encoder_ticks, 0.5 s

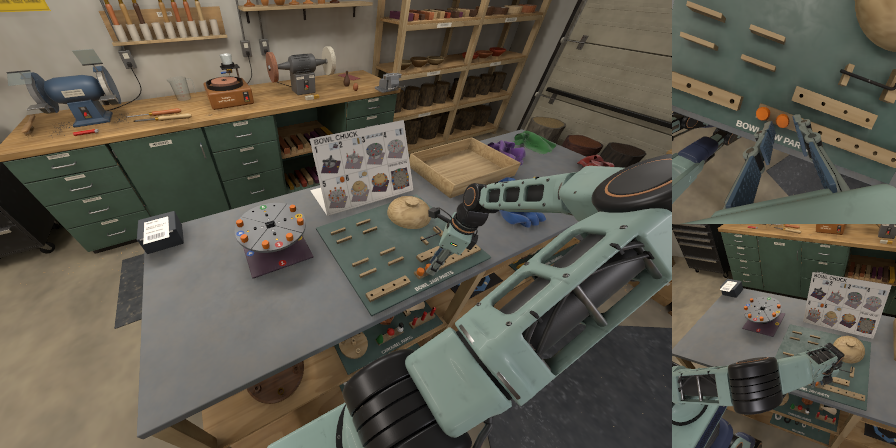R joints 92 56 49 99 -43 46 -63, 341 -406 51, 13 9 -99, 59 -81 0, 34. Torso joints 455. Base. Camera -5 99 717, 66 -31 -68, -43 -90 0
3097,2686,2602,3179,1562,2570,1337,34,455,0,0,2048

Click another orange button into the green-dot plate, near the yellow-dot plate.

3093,2692,2595,3179,1557,2561,1338,10,455,0,0,2048
